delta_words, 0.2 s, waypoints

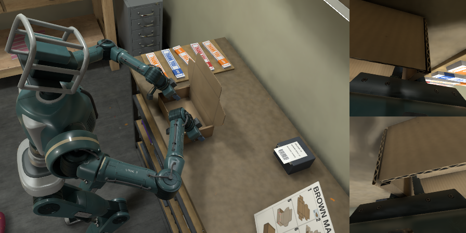R 168 1194 892, 51 84 18, -35 1 94, 23. L 64 1192 1126, 52 82 22, -37 -1 93, 22. Base. Camera 2039, 4 77 64, 100 -5 0

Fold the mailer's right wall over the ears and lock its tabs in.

R down 3 tipaway 0 open 6 L down 2 open 7
